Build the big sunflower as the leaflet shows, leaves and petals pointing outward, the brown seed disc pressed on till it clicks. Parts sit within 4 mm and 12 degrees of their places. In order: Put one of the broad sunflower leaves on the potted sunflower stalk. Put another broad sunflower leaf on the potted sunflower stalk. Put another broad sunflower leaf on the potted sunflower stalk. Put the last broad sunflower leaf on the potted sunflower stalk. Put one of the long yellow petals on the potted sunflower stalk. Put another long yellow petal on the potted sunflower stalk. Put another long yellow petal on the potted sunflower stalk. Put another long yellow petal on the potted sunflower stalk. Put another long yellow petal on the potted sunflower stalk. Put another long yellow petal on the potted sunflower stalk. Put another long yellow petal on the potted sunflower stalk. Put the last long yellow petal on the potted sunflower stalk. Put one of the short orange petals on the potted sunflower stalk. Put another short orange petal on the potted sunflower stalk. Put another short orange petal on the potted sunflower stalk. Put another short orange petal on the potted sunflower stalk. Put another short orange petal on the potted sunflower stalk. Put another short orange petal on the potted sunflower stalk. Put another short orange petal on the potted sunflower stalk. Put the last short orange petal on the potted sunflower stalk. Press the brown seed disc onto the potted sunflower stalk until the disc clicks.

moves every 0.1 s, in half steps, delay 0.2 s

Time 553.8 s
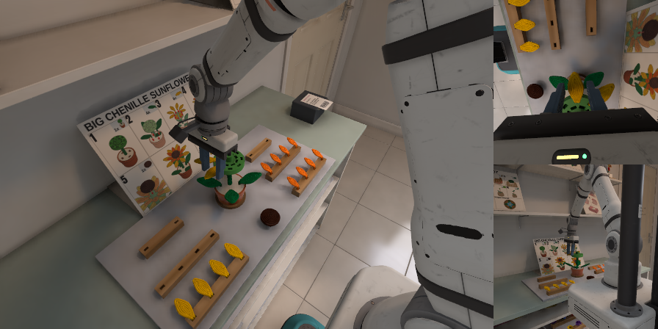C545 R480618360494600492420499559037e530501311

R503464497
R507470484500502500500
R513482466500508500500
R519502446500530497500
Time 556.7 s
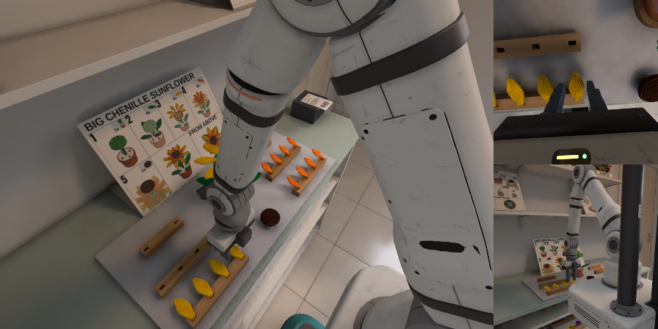C545 R493653326498600501560500580037e517506308

hold
hold
R500500500500500500463
hold
hold
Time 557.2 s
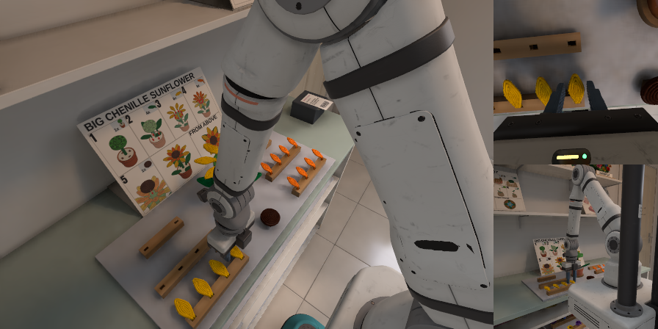C545 R493654326498600502560500580037e516507309

hold
hold
hold
R501496499
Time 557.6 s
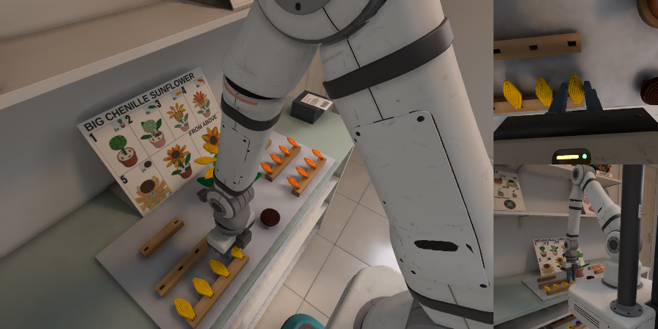C545 R493654326498600502560500580027e516507309

R501488499
R501476499
R501464499
R502450504500502500500
R502434516500506500500
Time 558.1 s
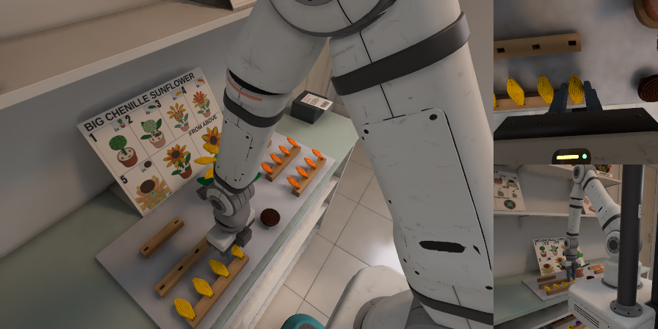C545 R493651326498600502560500580027e517505307

R502422530500520500500
R502420547500540500500
R503424558501558501500
R504434565503568503500
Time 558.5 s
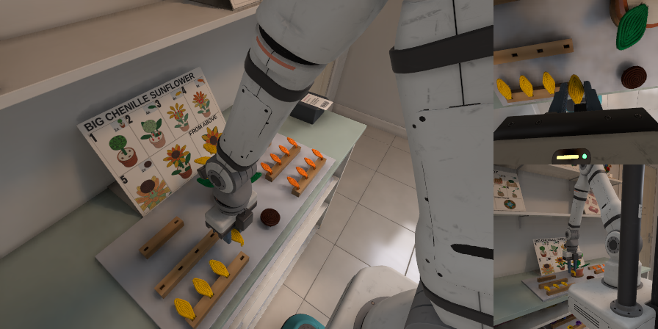C545 R493637330498600502568500574027e527498302

R506442566504570501500
R506448569506572500500
R504450571506572500500
R506454572506572500500
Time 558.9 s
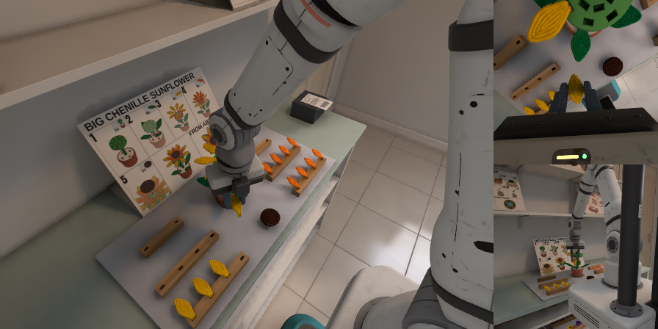C545 R494623343498600504594501534027e536494299

R509458575506572500500
R509462578506572500500
R509464580504570498500
R509468586504568498500
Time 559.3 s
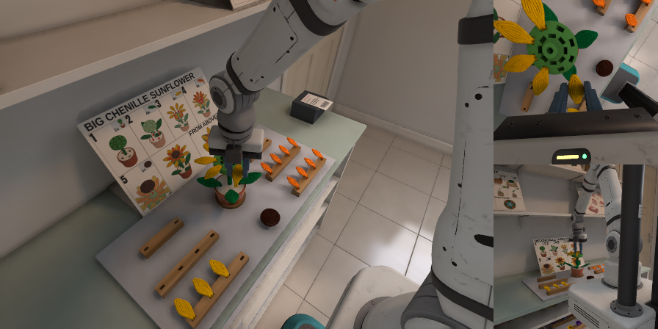C545 R496614358501600508598501482027e539493301

R509478592504554498500
R509492592503532500500
R507508576501514499500
R504524548
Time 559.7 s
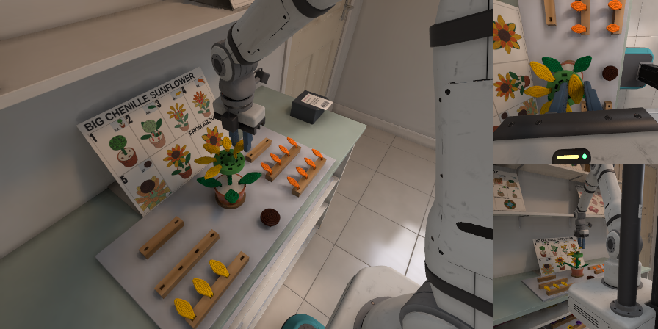C545 R498608376505599509582501443027e539496308

R502526521
R500516506
R500506500501500501500
hold
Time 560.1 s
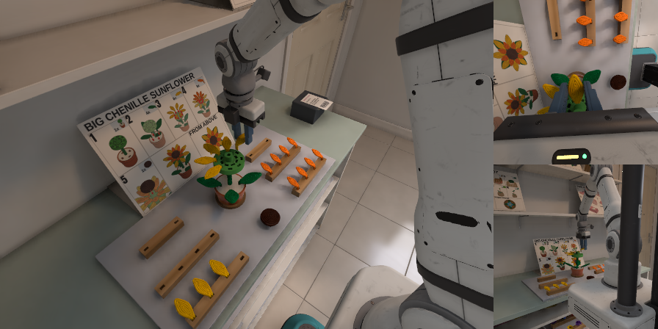C545 R498612386506599509580500440027e536501317

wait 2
R501502501
R501506501497502500500
R502510504
R500510503
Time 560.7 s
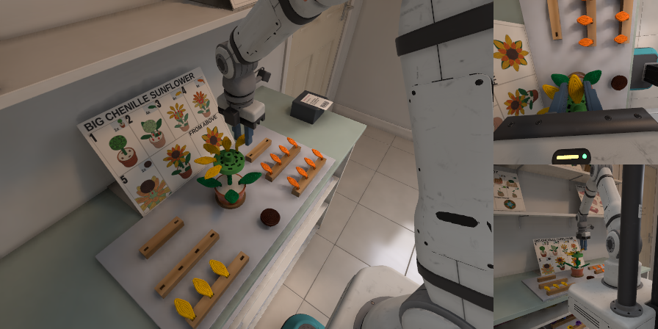C545 R498613385506599509580501440027e536501317

R500510500
R500508497
R501506499
R500504500
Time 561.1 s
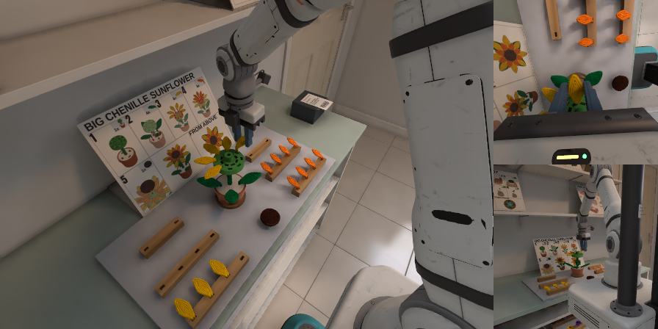C545 R498615386506600508580500439027e535502318

R500506500
R500508500
R500510500
R500510500
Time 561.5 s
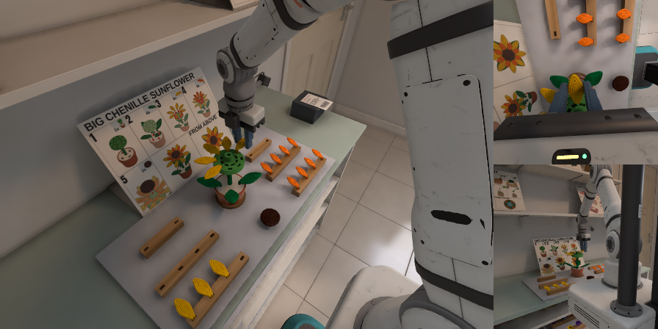C545 R498616386506600508580500439027e535503319

hold
R500502500
hold
hold
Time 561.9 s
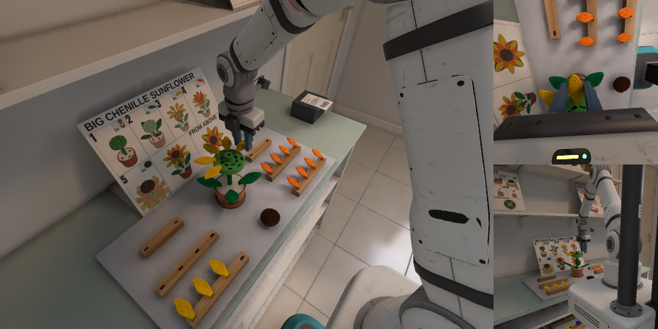C545 R498618386506600508580500439027e535503320

R500500500500502500510
hold
R501500499500500500500
hold
hold
